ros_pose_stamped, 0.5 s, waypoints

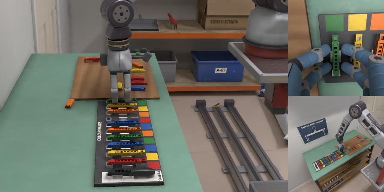R 757 169 26, -5 0 -100, 1 100 0, 17, tips 18 -17 147, 18 17 146, -18 17 147, -18 -17 147. Base. Camera 798 1325 511, -8 -92 -38, -100 8 2
pose: {position: {x: 0.7566, y: 0.1692, z: 0.0263}, orientation: {x: -0.003, y: -1.000, z: -0.001, w: 0.024}}
gripper: {position: 0.0172}
thumb: {thumb_x: 0.0184, thumb_y: -0.0165, thumb_z: 0.1468}
index: {index_x: 0.0184, index_y: 0.0167, index_z: 0.1463}
middle: {middle_x: -0.0184, middle_y: 0.0167, middle_z: 0.1467}
ring: {ring_x: -0.0184, ring_y: -0.0165, ring_z: 0.1466}
base: {forward: 0.0000, left: 0.0000, turn_left: 0.000}

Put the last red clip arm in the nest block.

pose: {position: {x: 0.7606, y: 0.1465, z: 0.0606}, orientation: {x: 0.002, y: -1.000, z: -0.001, w: 0.024}}
gripper: {position: 0.0177}
thumb: {thumb_x: 0.0184, thumb_y: -0.0167, thumb_z: 0.1468}
index: {index_x: 0.0184, index_y: 0.0168, index_z: 0.1462}
middle: {middle_x: -0.0184, middle_y: 0.0165, middle_z: 0.1467}
ring: {ring_x: -0.0184, ring_y: -0.0167, ring_z: 0.1465}
base: {forward: 0.0000, left: -0.0002, turn_left: 0.000}
